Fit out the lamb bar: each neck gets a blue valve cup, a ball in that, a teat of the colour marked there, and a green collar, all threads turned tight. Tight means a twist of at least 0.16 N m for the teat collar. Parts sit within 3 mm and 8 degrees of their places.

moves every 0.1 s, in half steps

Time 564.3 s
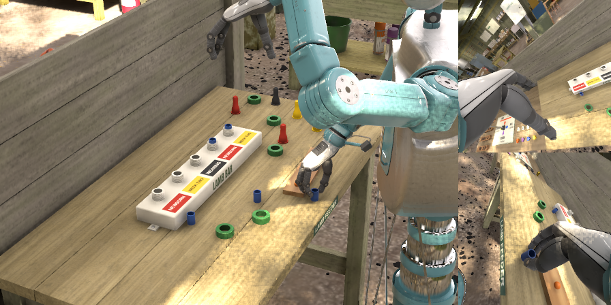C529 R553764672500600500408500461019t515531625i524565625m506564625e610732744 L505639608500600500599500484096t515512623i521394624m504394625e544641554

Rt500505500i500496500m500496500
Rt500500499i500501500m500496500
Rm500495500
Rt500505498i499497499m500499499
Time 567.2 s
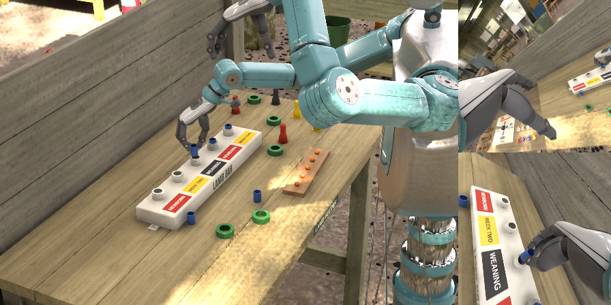C529 R471745704500600500402500478012t515535624i524564625m506560624e562704734 L505639608500600500599500484096t515512623i521394624m504394625e544641554

hold
hold
Rm500498499
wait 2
R508504506497500512500
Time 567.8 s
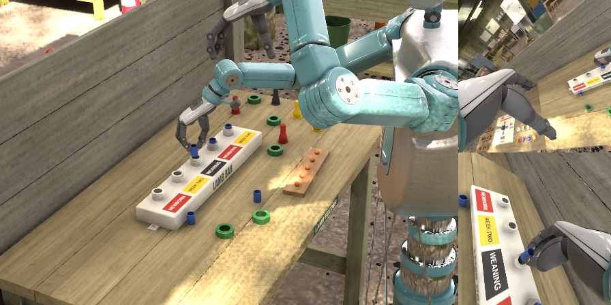C529 R471745704499600499402498478012t515535624i524564625m507560624e562704734 L505639608500600500599500484096t515512623i521394624m504394625e544641554

R516510509494500524500
R515512506495500522500
R508508501496500514500
R503506499501500503500
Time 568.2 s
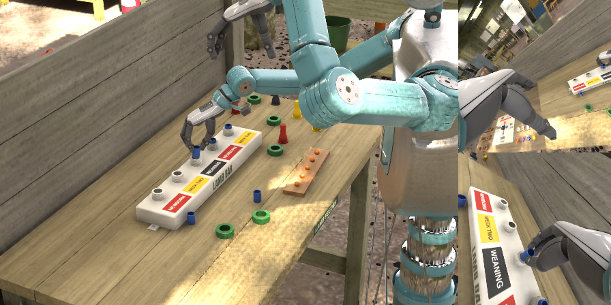C529 R473747705485599497404485478012t515535624i524564625m507560624e570711739 L505639608500600500599500484096t515512623i521394624m504394625e544641554

R500506500503500493500
R494506499503500482500
R490510498505500474500
R493514497504500480500
